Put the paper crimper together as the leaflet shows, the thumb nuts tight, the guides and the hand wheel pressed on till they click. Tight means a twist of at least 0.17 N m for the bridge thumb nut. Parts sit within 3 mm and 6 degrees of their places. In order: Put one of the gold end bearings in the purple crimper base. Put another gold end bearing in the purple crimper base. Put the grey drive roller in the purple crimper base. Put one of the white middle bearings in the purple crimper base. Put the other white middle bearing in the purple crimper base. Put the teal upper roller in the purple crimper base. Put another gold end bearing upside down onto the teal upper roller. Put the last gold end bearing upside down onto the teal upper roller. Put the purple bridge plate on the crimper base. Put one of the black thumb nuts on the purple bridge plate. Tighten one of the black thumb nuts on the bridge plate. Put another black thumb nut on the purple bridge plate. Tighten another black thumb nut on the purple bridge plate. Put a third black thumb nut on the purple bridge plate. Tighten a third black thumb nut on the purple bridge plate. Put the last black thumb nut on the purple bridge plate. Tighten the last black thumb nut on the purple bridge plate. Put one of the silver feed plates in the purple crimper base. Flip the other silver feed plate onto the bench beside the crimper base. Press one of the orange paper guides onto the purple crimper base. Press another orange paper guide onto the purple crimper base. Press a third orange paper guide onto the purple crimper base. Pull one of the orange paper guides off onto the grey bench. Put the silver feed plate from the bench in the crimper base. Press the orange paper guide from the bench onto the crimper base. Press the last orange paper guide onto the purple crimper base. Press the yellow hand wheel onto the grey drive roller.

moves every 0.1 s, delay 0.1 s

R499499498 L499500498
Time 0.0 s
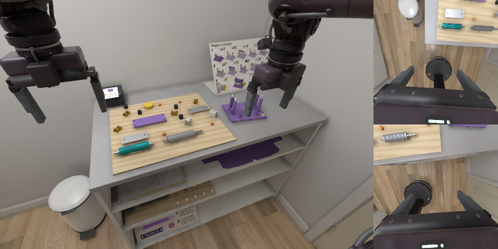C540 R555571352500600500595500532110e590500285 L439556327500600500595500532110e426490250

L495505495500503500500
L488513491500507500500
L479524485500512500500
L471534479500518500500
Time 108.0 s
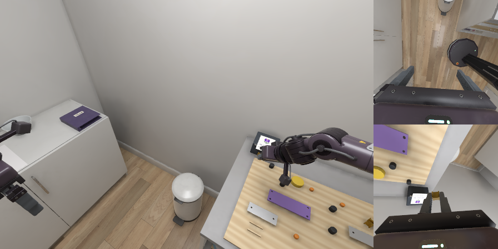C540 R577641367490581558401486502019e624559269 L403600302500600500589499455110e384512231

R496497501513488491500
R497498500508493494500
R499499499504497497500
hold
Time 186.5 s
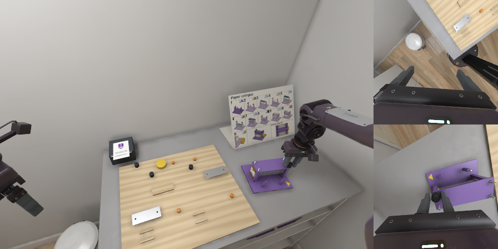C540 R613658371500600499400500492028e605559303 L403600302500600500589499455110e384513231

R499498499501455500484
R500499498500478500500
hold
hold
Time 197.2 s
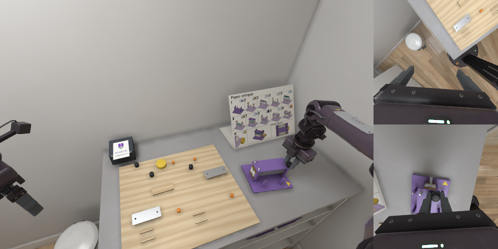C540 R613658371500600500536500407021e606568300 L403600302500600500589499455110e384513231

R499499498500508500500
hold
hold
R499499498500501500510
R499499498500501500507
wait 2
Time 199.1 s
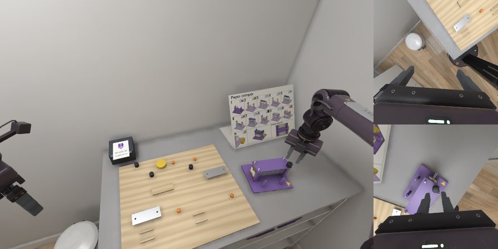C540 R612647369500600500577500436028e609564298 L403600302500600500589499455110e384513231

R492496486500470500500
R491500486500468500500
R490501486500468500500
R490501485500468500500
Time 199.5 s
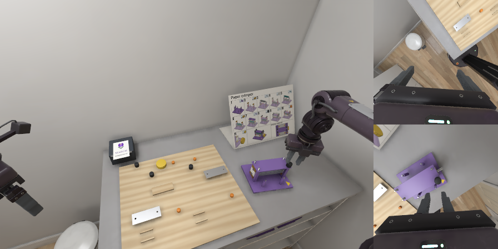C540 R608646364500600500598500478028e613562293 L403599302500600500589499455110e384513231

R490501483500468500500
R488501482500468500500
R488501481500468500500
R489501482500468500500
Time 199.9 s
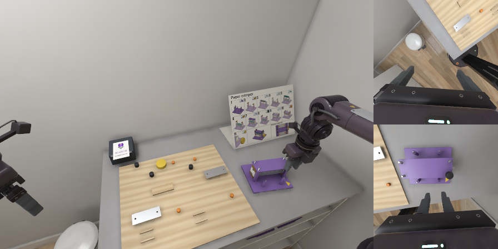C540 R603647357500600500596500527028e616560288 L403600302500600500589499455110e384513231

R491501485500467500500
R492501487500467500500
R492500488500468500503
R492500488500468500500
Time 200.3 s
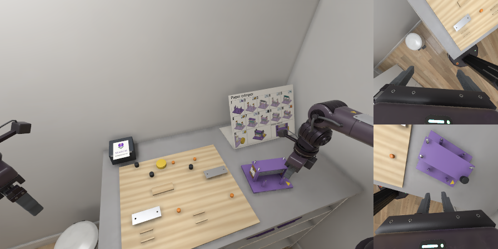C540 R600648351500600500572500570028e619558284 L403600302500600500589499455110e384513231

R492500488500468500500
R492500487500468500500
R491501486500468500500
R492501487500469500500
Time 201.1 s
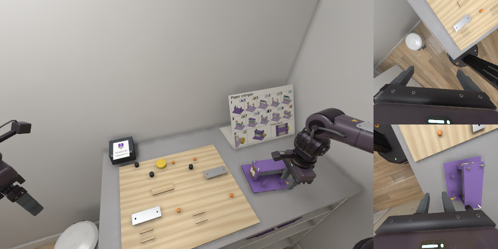C540 R594649342500600500493500600031e621555279 L403600302500600500589499455110e384513231

R499499498500498500500
hold
R499499499
hold
B500500505
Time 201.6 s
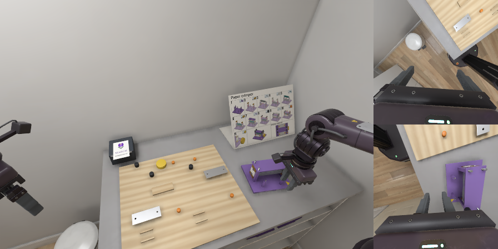C540 R593649342500600500489500599031e621555278 L403600302500600500589499455110e384513231

B501501515
B501502526
B501503536
B502504546
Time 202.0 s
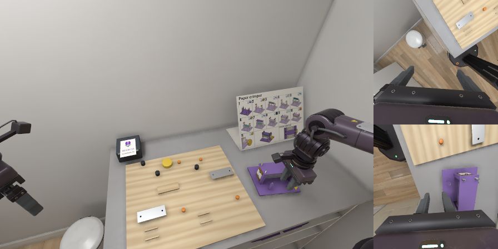C540 R593649342500600500489500599031e622555277 L403599302500600500589500455110e384513233

B503505555
B503506562
B502506567
B503506572
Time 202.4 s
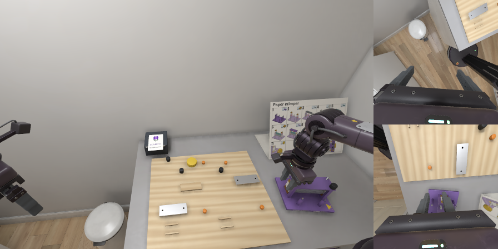C540 R593649342500600500489500599031e623555275 L403600302500600500589499455110e385513234

B503507576
B503507578
B503507578
B503507577
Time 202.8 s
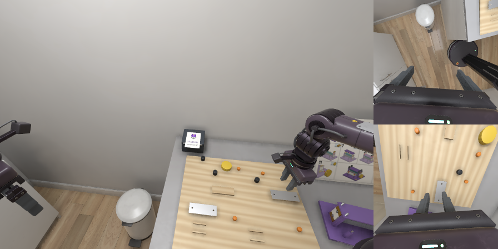C540 R593649342500600500489500599031e623555275 L403600302500600500589499455110e385513234

B503507574
B503506570
B502505564
B502505558
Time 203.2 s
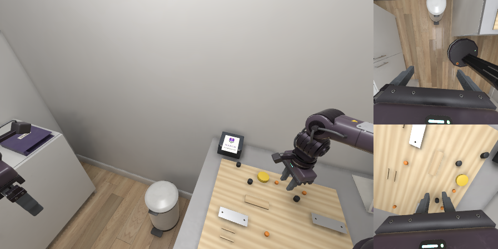C540 R593649342500600500489500599031e623555275 L404600302501600500589499455110e385513234

B502505550
B502504541
B501502530
B501501520
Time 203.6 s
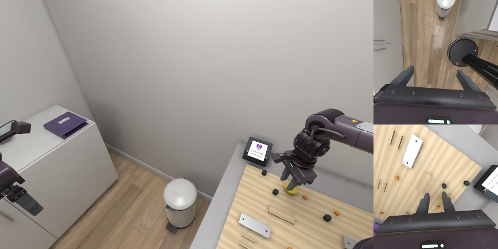C540 R593649342500600500489500599031e623555277 L404600302501600500589499455110e385513233

B501501510
hold
hold
hold
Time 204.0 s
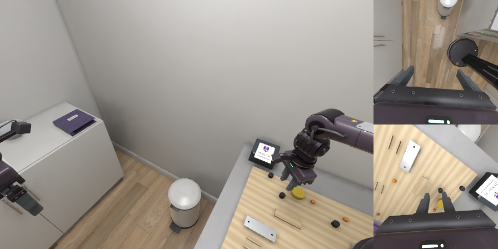C540 R593649342500600500489500599031e621555278 L403600302500600500589499455110e384513231

hold
hold
R498494497500495500500
R496489494500489500500
R495491492500480500500
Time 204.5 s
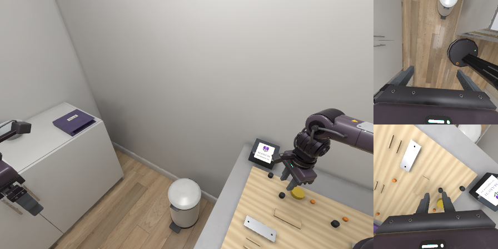C540 R593648342500600500486500599031e621555278 L403600302500600500589499455110e384513231

R494496491500472500503
R494498491500469500500
R494499491501469500500
R495501494501469500500
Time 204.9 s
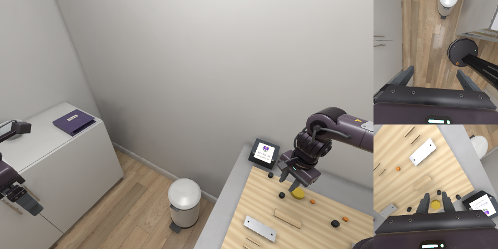C540 R591646339500600499450501587033e622553276 L403600302500600500589499455110e384513231

R497503498500469500500
R499506505500469500500
R501508510500469500500
R502509512500469500500
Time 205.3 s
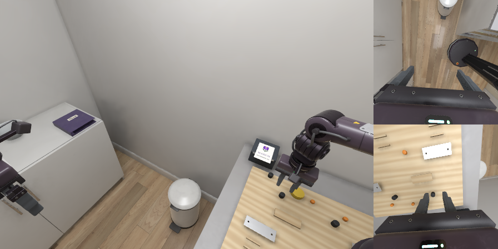C540 R590647339500600500416500554034e622554277 L403600302500600500589499455110e384513232

R504509514500469500500
R505509516500469500500
R506510519500468500500
R507512522501468500500
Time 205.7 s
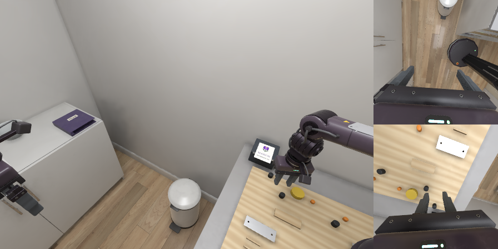C540 R591652345500600499400500510034e620558282 L403600302500600500589499455110e384513231

R507513524501469500500
R508514526501469500500
R509514527500468500503
R509514527500468500500e481511524
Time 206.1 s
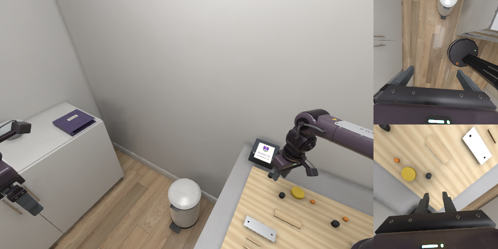C540 R595658356499600500407499462034e615564290 L403600302500600500589500455110e384513231

R509514527501469500500
R509513526501469499500
R507516522501471499500
R504520514501483500500
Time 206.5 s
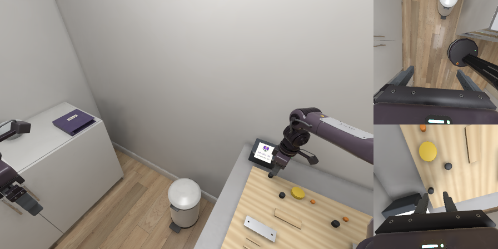C540 R599665368500600499435499424037e606569300 L403599302500600500589500455110e384513231

R502521505500494500500
R501513499
R500503498
hold
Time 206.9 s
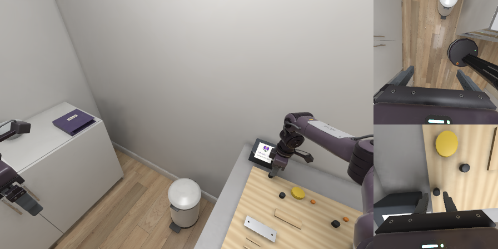C540 R601673373500600499448499414037e600573305 L403599302500600500589499455110e384513230

R499499498
R498501498
R497507498501501500500
R496514498
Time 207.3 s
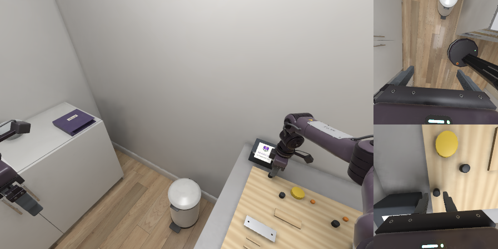C540 R601673373500600499448499415037e600573305 L403599302500600500589500455110e384513231

R497516498
R498514499
R499508498
hold
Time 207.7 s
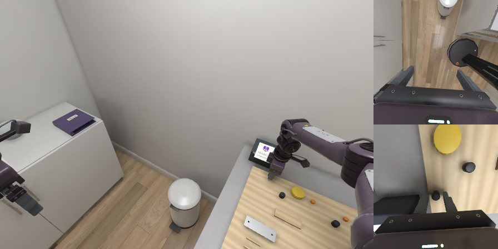C540 R600680373500600500447500415037e597576306 L403599302500600500589499455110e384513231

hold
R500498499500500499475
hold
hold
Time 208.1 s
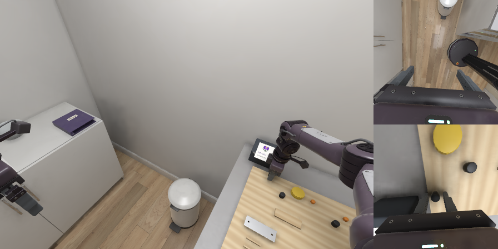C540 R600681373500600500447500415037e597577307 L403599302500600500589500455110e384513231

R499499498
hold
hold
hold
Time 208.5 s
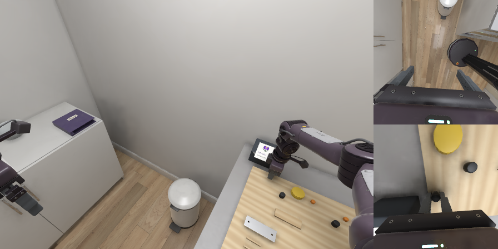C540 R600681373500600500447500415021e597577306 L403599302500600500589499455110e384513231

hold
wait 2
R499486498
R499471498
R500455498
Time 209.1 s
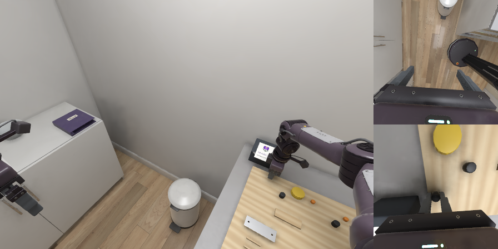C540 R600679372500600500447500415021e598576306 L403599302500600500589499455110e384512231

R499446497
R494444494500499500500
R488448490500495500500
R479464484499484500500
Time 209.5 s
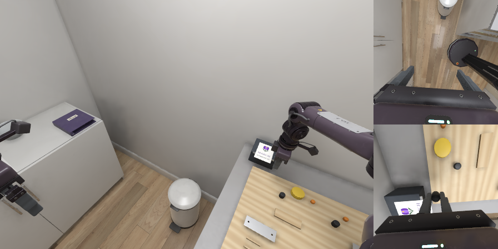C540 R599658372501600501448501415021e606566301 L403599302500600500589499455110e384513231

R470482478499474500500
R464494474500470500500
R463498473500470501500
R470499478499477501500
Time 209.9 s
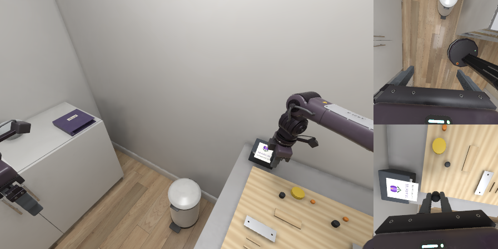C540 R587648364501600501479501402021e611562296 L403599302500600500589499455110e384513231

R480500484499484500500
R490500492500492500500
hold
R499499499
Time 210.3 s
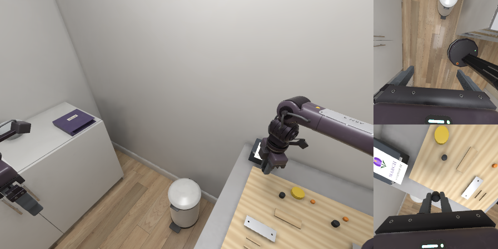C540 R578648357500600500505500400021e612562294 L403599302500600500589499455110e385513231

hold
hold
B499498494
B497495483
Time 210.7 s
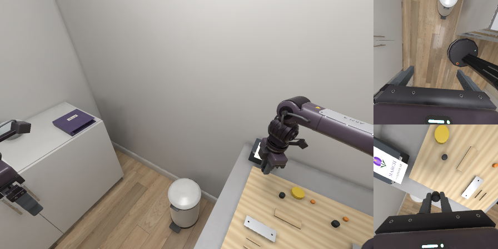C540 R578648357500600500505500400021e612562294 L403599302500600500589499455110e384513231

B495491470
B493487459
B491484449
B489482440
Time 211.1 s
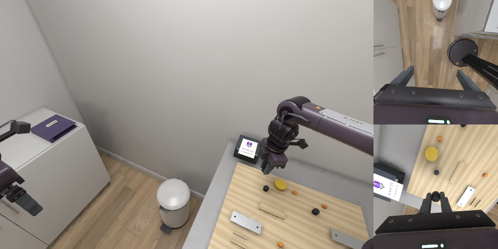C540 R578647357500600500505500400021e611562296 L404600302501600500589499455110e384513228

B487480433
B486478428
B486478425
B486478424
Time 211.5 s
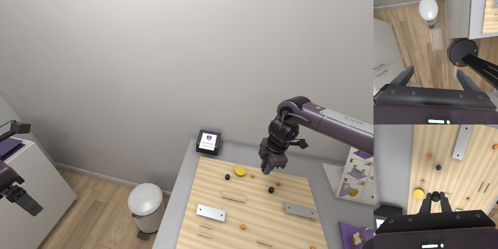C540 R578648357500600500505500400021e609562297 L404599302500600500589499455110e383513227

B486478425
B487478428
B488480433
B489482440
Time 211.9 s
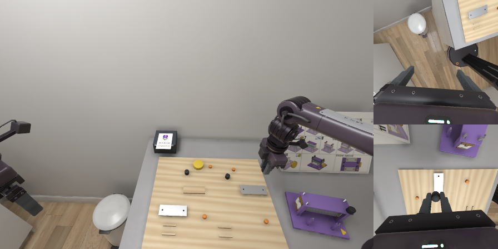C540 R578648357500600500505500400021e609562297 L403599302500600499589500455110e382512228

B490485449
R498498498 B492488460
B495491471
B498495483
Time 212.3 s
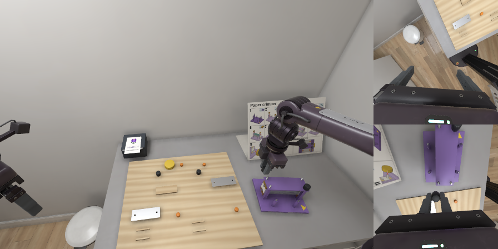C540 R577648357500600501505501400021e610562295 L403599302500600500589500455110e383513230

hold
hold
hold
hold
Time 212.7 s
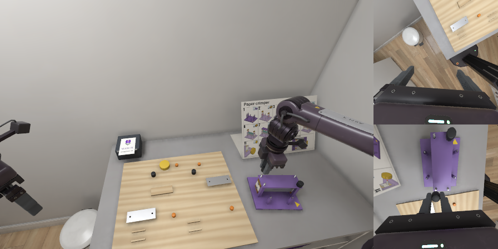C540 R577648357500600500505500400021e612562294 L403600302500600499589499455110e384513231

hold
hold
hold
hold
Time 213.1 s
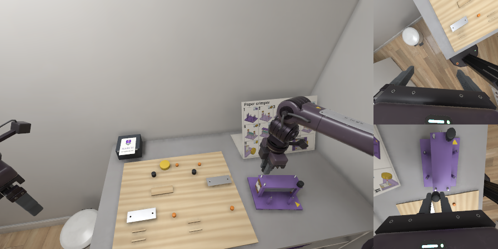C540 R578648357500600501505501400021e612562294 L403599302500600500589500455110e384513231

hold
hold
R499506499
R500513500500499500500
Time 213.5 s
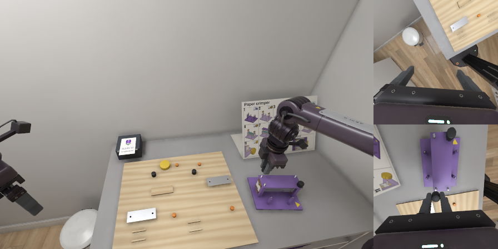C540 R578648357500600501505501400021e613562294 L403599302500600500589499455110e385513231

R500510500
R500503499
hold
hold
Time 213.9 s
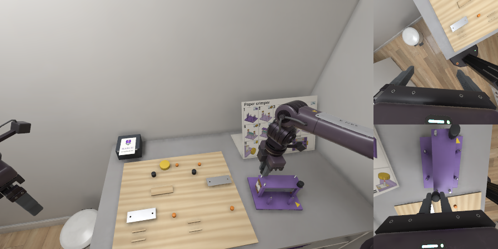C540 R578652358500600500506500400021e612563295 L403599302500600500589499455110e384513231

hold
hold
R499499499
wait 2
R499502498
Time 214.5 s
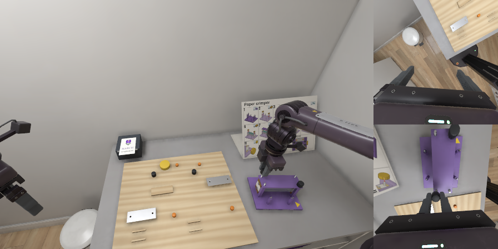C540 R578652358500600500506500400021e612563295 L403599302500600500589499455110e384513231

R499505497
R500506497
R500504498500500500500
R499503499
